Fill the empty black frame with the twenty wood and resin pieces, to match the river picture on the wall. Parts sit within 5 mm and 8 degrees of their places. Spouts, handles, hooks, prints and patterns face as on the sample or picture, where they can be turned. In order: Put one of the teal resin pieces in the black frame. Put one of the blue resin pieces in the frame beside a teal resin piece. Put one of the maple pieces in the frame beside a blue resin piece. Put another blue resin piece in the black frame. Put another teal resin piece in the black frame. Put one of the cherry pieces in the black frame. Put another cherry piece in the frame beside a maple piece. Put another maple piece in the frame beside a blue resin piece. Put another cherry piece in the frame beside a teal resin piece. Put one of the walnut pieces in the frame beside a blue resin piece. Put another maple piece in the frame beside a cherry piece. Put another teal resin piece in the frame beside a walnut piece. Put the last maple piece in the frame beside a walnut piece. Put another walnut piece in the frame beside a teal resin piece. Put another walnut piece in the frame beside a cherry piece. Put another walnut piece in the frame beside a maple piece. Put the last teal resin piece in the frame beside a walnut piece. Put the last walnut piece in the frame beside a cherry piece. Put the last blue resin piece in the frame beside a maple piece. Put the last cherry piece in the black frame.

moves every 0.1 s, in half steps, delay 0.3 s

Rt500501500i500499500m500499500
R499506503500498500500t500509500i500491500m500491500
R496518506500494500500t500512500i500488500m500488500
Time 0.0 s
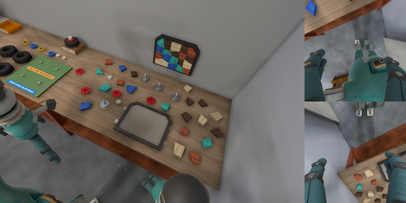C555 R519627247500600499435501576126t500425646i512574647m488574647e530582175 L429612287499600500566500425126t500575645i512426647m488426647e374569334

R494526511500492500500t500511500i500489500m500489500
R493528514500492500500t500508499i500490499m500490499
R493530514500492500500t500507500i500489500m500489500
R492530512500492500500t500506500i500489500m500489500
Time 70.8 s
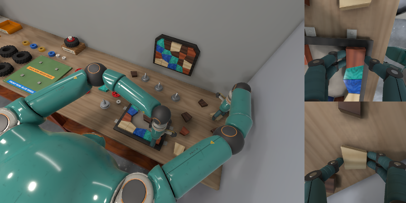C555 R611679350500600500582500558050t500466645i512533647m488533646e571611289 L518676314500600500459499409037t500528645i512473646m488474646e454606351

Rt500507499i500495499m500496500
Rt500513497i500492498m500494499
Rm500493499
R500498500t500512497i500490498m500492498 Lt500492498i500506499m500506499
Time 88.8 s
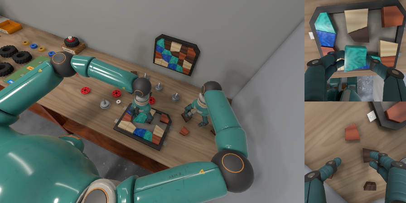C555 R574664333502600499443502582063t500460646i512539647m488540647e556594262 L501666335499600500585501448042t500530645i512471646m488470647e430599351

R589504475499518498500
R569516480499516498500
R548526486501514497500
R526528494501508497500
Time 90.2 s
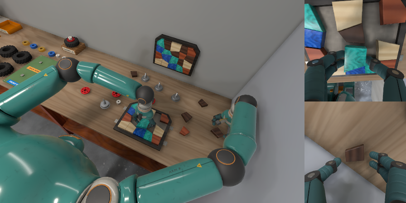C555 R604671325504600498464503593063t500460646i512539647m488540647e557602267 L502671333500600500586500448042t500530645i512471646m488470647e431602351

R501532497t500502500i500498500m500497500 L501522502
R500526500t500504499i500497499m500497499 L500518500
R498518501t500503500i500497500m500497500 L500514500
R498510501t500505500i500495500m500495500 L500508500
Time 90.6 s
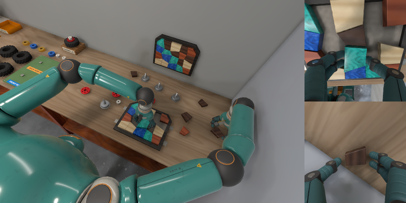C555 R604677324504600498465504593059t500462645i512538647m488538646e557604267 L502676334500600500586500449042t500530645i512471646m488470647e431604351

R500504500t500505500i500495500
R503502501t500505500i500495500m500495500 L500500500
Rt500499500i500499500m500500501
Rt500504500i500497500m500497500
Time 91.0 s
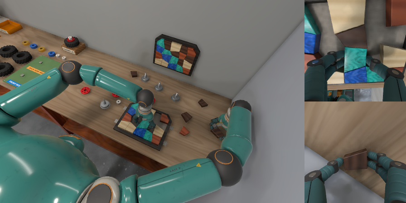C555 R604679324504600498465504593051t500466645i512534646m488534646e557605267 L502678334500600500586500449042t500530645i512471646m488470647e431605351

Rt500508499i500495499m500494499
Rt500512498i500492499m500491498
hold
R500498500t500512497i500491498m500491498 Lt500491498i500506499m500508498
R500488500e498488501 L500500500t500497500i500502500m500503500
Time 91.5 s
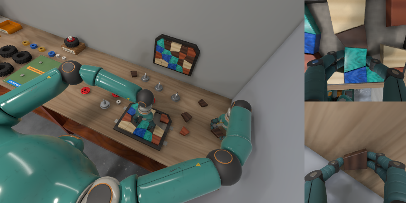C555 R604679324504600498465504593048t500467645i512532646m488533647e557606267 L502678334500600500586500449042t500530645i512471646m488470647e431605351

R500472500 L500502500t500501500i500499500m500499500
R493450503500506500500i500491499 L500500500t500502500i500498500m500498500
R479434507500512500500 L500498500t500503500i500497500m500497500
R452434514500516500500 L500488500m500497500
R424446521500520500500 L498474501500502500500t500503500i500496500m500496500
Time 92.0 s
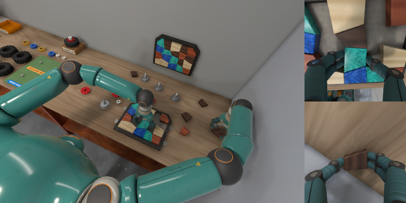C555 R604675324504600498465504594048t500468645i512532646m488533646e557602267 L502678334500600500586500449045t500532646i512470646m488469647e431605351

R406468529500522500500e496470486 L494454507500510500500t500503500m500497500
R400486531499522503500 L487442521500520500500
R397496533499520503500 L470446547502528499500
R396504531498520501500 L451468570501536502500
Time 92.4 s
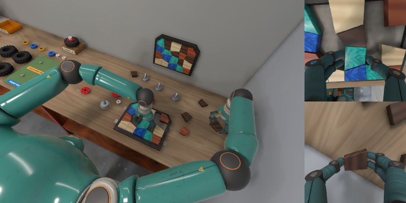C555 R592663328504600498478503597048t500468645i512532647m488533646e556595263 L502674334500600500585500448051t500534646i512467646m488466647e430602351

R395498533500522500500 L445480586500538500500
R395498533501522502500 L442494589500538500500
R396500531501522502500 L439500588500538500500
R398500530501522502500 L441500588500540500500
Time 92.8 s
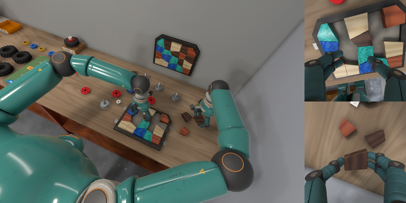C555 R569662335504600496493504600048t500468645i512532647m488533646e555593265 L495664346500600500571500430054t500536646i512465646m488465647e420598359

R398500530499520503500 L442498589502540499500
R396500531499520503500 L443500587503538501500
R396500531500522500500 L444500584501538502500
R398500532500522500500 L447500581500536500500
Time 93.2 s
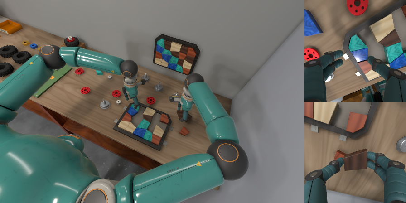C555 R547662342503600497509503600048t500468645i512532647m488533646e552592272 L482664365500600500548500412054t500536646i512465646m488465647e406600368

R398500532501520502500e453456559 L455500569500530500500
R396500531501520502500e443456561 L462500555502524499500
R399502529500522500500e451480560 L472498538502518499500
R409516525498520501500e459500556 L484500524501512502500
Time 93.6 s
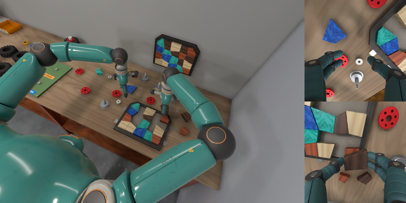C555 R524662349502600496525504597048t500468645i512532647m488533646e545587284 L470664383500600500522500403054t500536646i512465646m488464647e396602372

R431524522501516502500 L496496512
R456540514501514502500
R477538507 L500500500
R492528501500504500500
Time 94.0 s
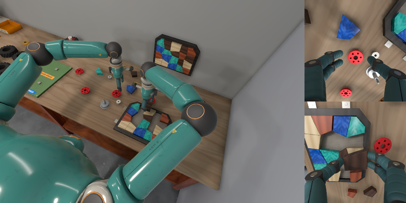C555 R503664356502600496539503592048t500468645i512532647m488533646e536585296 L465664391500600500510500401054t500536646i512465646m488464647e393603373

R498516501
hold
hold
hold
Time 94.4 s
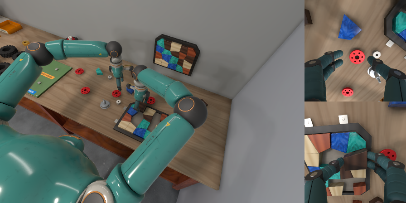C555 R499671357501600495544504590048t500468645i512532647m488533646e534588300 L465664391499600500510500401054t500536646i512465646m488464647e393603373

R504510498500502500500
R504522500
R504524500
R500518500
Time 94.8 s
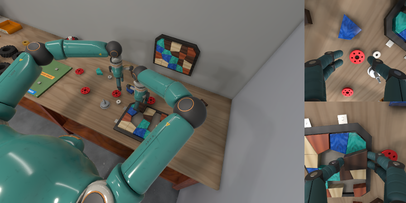C555 R499672357501600495545503589048t500468645i512532647m488533646e534589300 L465664391499600500511500401054t500536646i512465646m488464647e393603373

R500512500
R500504500
R500500500
hold
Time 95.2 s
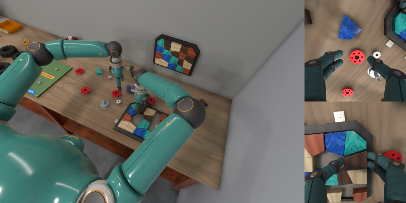C555 R500676357501600495545504589048t500468645i512532647m488533646e535591300 L465664391499600500511500401054t500536646i512465646m488464647e393603373

Rt500508499i500493499m500493499
R500500500t500503500i500498500m500498500
Rt500499500i500501500m500501500
Rt500498500i500502500m500502500
R500498500t500497500i500503500m500503500
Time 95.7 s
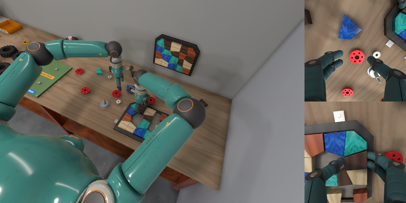C555 R500676357501600495545504589048t500467645i512532647m488533646e535591300 L465664391499600500511500401054t500536646i512465646m488464647e393603373

R500486500i500503500m500503500
R500472500500496500500t500503500i500497500m500496500
R506460500501476502500t500505499i500496499m500496499e500478489 L500500500
R515454500503454501500t500503500i500496500m500497500 Le499494498
